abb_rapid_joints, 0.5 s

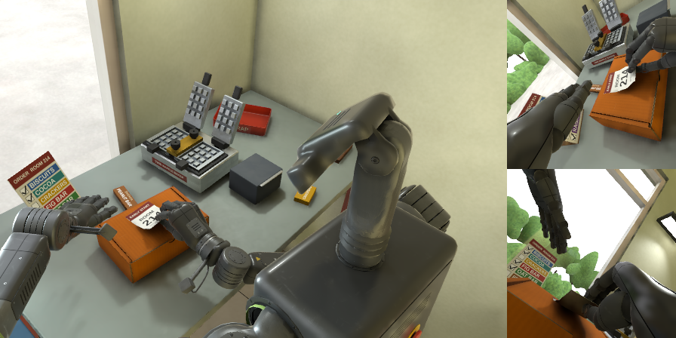R joints 25 10 -60 110 -64 -60 69, 501 34 111, 88 5 -47, 47 8 88, 0, tips 15 41 123, 22 51 125, 4 52 125, -12 46 121, -27 49 109. L joints 95 62 -92 107 88 -43 2, 517 204 136, 10 -9 -99, -72 68 -14, 30, tips 56 -104 74, 26 -144 97, 5 -153 102, -17 -145 98, -40 -123 85. Torso joints 247. Base. Camera -142 413 870, 53 -57 -63, -68 -73 8
T_ROB_R: MoveAbsJ [25.5,10.0,-59.9,109.6,-64.3,-60.1,69.1], vmax, fine, tool0;
T_ROB_R: g_MoveTo 0.0;
T_ROB_R: Set_thumb [15.4,40.6,123.5];
T_ROB_R: Set_index [21.7,50.9,125.3];
T_ROB_R: Set_middle [3.9,52.3,124.6];
T_ROB_R: Set_ring [-12.0,46.1,120.7];
T_ROB_R: Set_little [-27.2,49.3,109.3];
T_ROB_L: MoveAbsJ [94.6,62.2,-91.8,107.2,87.5,-43.1,2.4], vmax, fine, tool0;
T_ROB_L: g_MoveTo 29.6;
T_ROB_L: Set_thumb [55.6,-104.0,74.3];
T_ROB_L: Set_index [26.3,-143.8,96.7];
T_ROB_L: Set_middle [4.6,-153.4,101.9];
T_ROB_L: Set_ring [-17.3,-144.6,97.8];
T_ROB_L: Set_little [-40.0,-123.2,85.0];
Set_torso [246.8];
Set_base [0.0,0.0,0.0];

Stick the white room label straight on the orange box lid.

T_ROB_R: MoveAbsJ [23.9,5.5,-59.1,107.3,-68.9,-64.9,71.2], vmax, fine, tool0;
T_ROB_R: Set_thumb [17.2,48.8,120.9];
T_ROB_R: Set_index [19.9,42.9,121.7];
T_ROB_R: Set_middle [4.2,47.9,122.5];
T_ROB_R: Set_ring [-12.0,46.8,120.5];
T_ROB_R: Set_little [-27.3,49.7,109.3];
T_ROB_L: Set_thumb [55.1,-103.7,75.0];
T_ROB_L: Set_index [26.3,-143.7,96.8];
T_ROB_L: Set_middle [4.6,-152.9,102.4];
T_ROB_L: Set_ring [-17.3,-144.7,97.9];
